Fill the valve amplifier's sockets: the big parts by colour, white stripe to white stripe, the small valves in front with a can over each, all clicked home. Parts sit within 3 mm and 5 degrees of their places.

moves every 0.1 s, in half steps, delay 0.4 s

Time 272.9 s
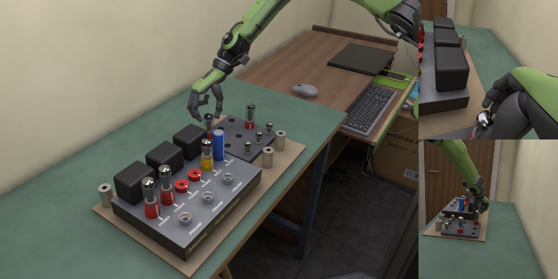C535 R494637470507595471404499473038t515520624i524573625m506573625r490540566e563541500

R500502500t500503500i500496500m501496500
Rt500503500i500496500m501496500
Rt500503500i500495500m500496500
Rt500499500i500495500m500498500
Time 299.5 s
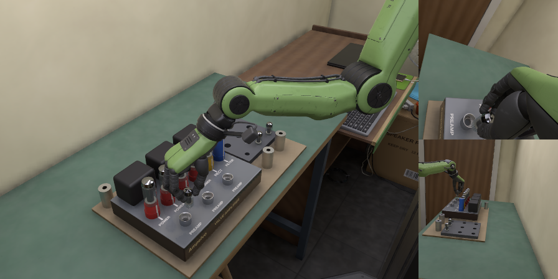C535 R483629378500600499407500463013t515533624i524560625m506560625r489543556e576584410

R502512499500498500500t502514495i499494498
R499522498502498499500t502515495i498493498m500492496
R500522500t502516495i498492498m500491496
R500516500t501516495
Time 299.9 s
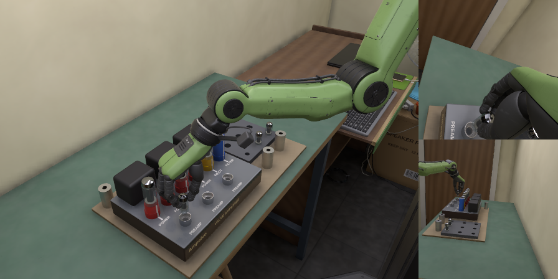C535 R481629376500600500408500461013t515533624i524560625m506560625r489543556e573583407

R501514502
R501514502
R500514500
R503516501
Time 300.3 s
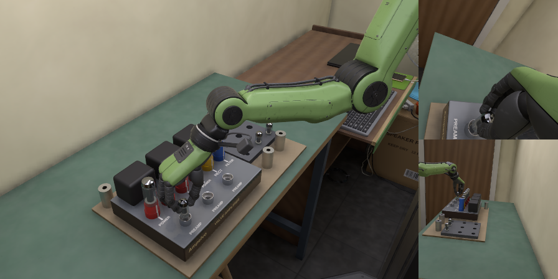C535 R481633376501600501408501460013t516533624i523561625m506560625r489543556e573583407

R503514501500500500500
hold
hold
R503522501t501519494i499490497m500490496
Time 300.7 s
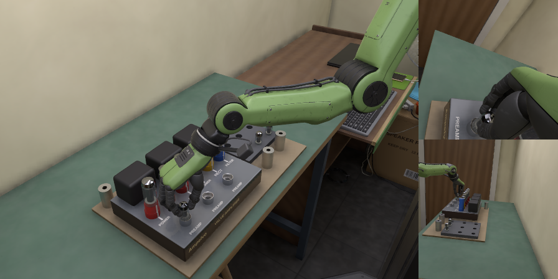C535 R481635376500600501408500460012t515533624i523560625m506560625r489543556e572583408

R503530501t503528488i498486494m500486493
R505528502t503529488m499485493
Rt503530487
hold
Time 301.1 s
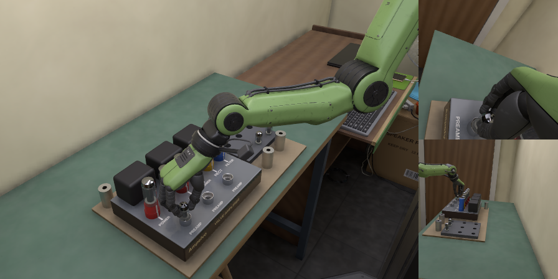C535 R481636376499600501408500460012t515533624i523560625m506560625r489543556e573583408

hold
R501512502
R501504502
R501500502
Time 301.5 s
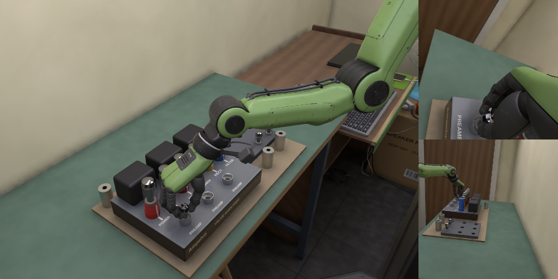C535 R482637376499600501408499460011t515533624i524559624m505559624r489543556e573583408

R501496502t502522492i498490497m501489495
R501498502t501508498i499496499m500496499
Rt500499500i500501500m500501500
Rt500498500i500502500m499502500
Rt500497499i500503499m499503499
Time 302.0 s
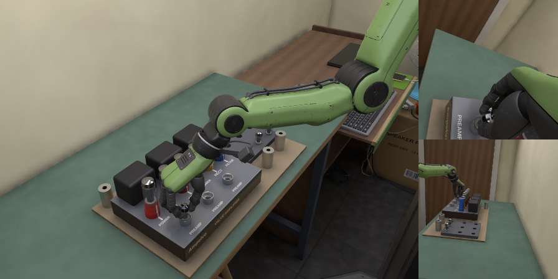C535 R482637376500600501408500460011t515534624i524559624m505559625r489543556e573583408

Rt500496500i500503500m499504500
R500496500t500493500i500508500m501507500r500498504
R500480500i500506501r501499505
R503460503m502504500r501499505
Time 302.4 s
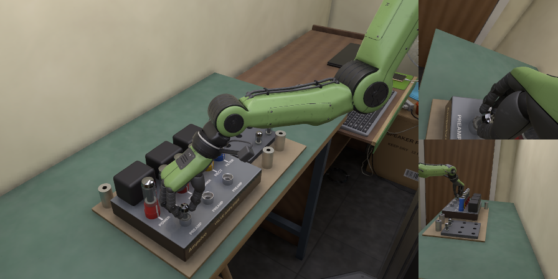C535 R482636376500600501408500460015t515532624i524562625m505561625r489543556e573583408

R513444519496508501500r501499506
R525440540494516502500r500499505
R541454564496520501500r500499504
R553472579498522501500
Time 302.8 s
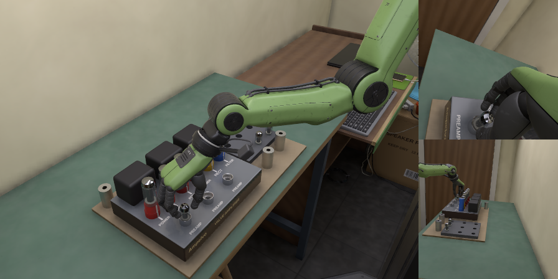C535 R482635376500600501408500460028t515526624i524568625m505568625r489541559e573583408

R559488585499524498500r500500501
R561494584501522497500
R561498584502522499500
R560502582503522501500
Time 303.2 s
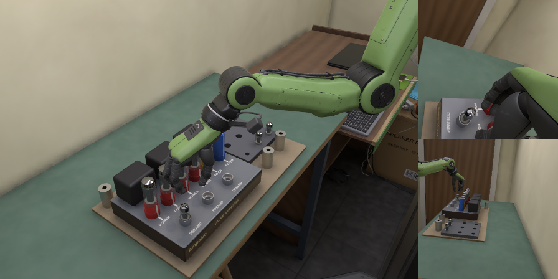C535 R487623384499600498405498469031t515524624i524569626m506569625r490540565e580586412

R563506583502522499500
R562510586502522499500
R557514585503522501500
R554518587503522501500
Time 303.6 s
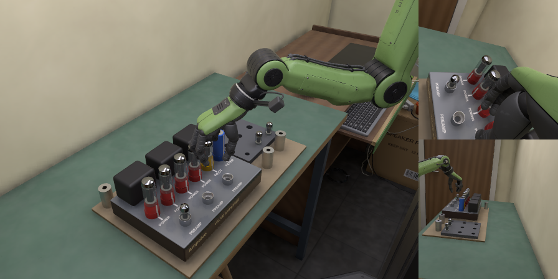C535 R500621402499600498401498486031t515524624i524569626m506569625r490540566e594589426

R548524589502520499500
R542530589502520499500
R538532590502520499500
R536534591502518499500
